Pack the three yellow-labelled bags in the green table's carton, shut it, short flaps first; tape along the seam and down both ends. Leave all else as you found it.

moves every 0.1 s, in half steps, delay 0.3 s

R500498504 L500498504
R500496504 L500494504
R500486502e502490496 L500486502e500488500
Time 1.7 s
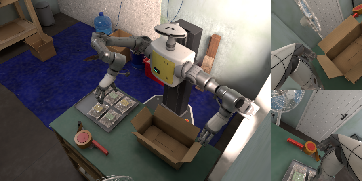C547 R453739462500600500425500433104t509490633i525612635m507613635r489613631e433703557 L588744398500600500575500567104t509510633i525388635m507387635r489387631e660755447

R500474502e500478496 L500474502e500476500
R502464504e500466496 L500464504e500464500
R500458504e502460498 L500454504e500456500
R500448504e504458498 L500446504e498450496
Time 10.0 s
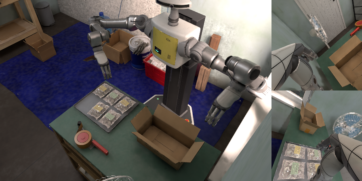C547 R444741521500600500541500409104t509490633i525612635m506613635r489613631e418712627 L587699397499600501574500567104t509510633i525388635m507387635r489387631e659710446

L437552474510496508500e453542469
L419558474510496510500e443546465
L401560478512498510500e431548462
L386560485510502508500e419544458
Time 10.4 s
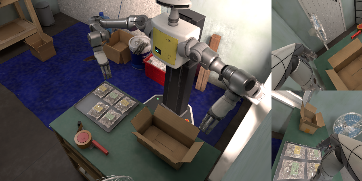C547 R444741521500600500541500409104t509490633i525612635m506613635r489613631e418712627 L578709391493599509572499570104t509510633i525388635m507387635r489387631e651718441

L370556491508504506500e411538458
L354552502506506504500e401532458
L342544514504506504500e391524459
L335534528500508502500e385514461
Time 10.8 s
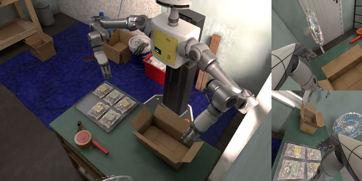C547 R444741521500600500541500409104t509490633i525612635m506613635r489613631e418712627 L558720387489598517572496570104t509510633i525388635m507387635r489387631e639725434

L335526540496512500500e381502465
L337516550492512498500e383492471
R500498504500500500500 L347508556488512498500e385484477
L359502561486514498500e392480485
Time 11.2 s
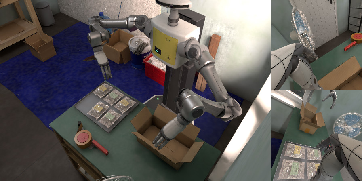C547 R444741521500600500541500409104t509490633i525612635m506613635r489613631e418712627 L525731389490597523575493566104t509510633i525388635m507387635r489387631e616729425

R502498502 L373498561484512496500e400468488
L389496559484510496500e410464492
L407494556484510498500e422470498
L425492548484510500500e434474502
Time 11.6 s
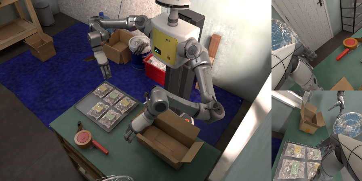C547 R444741521500600500541500409104t509490633i525612635m506613635r489613631e418711627 L491734400495598517581494558104t509510633i525388635m507387635r489387631e591725420

L443492539488508500500e446478503
L461494529490506500500e458482503
L475496521492504500500e472488503
L490496510e488490500
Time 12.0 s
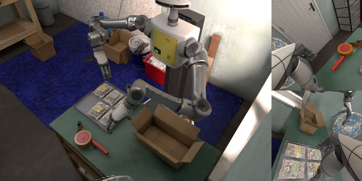C547 R444741521500600500541500409104t509490633i525612635m506613635r489613631e418711627 L470733411500600505585498552104t509510633i525388635m507387635r489387631e574718419

Le496498500
hold
hold
hold
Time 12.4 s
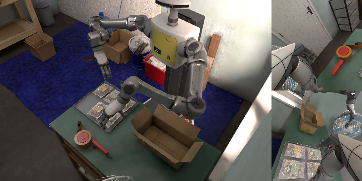C547 R444741521500600500541500409104t509490633i525612635m506613635r489613631e418712627 L464732416500600500587500550104t509510633i525388635m507387635r489387631e569714420

hold
hold
L504498502
hold
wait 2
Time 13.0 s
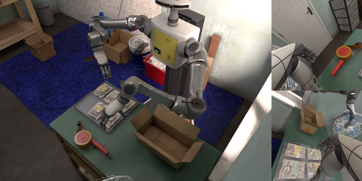C547 R444741521500600500541500409104t509490633i525612635m506613635r489613631e418712627 L464732416500600500587500550104t509510633i525388635m507387635r489387631e569714420

B499499504
B495498516
L504496502 B491496533
B487493548
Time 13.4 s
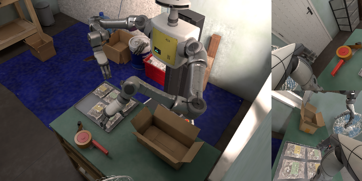C547 R444741521500600500541500409104t509490633i525612635m506613635r489613631e418712627 L465733415500600500587500550104t509510633i525388635m507387635r489387631e570714420

B484491558
B482490564
B482490565
B483491560
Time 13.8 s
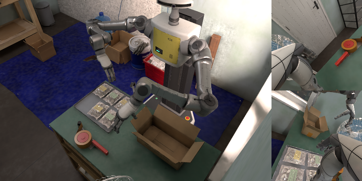C547 R454741510500600500553500415104t509490633i525612635m506613635r489613631e414712612 L489732409500600500579500561104t509510633i525388635m507387635r489387631e592714427

B486493550
B490495537
B495497520
hold
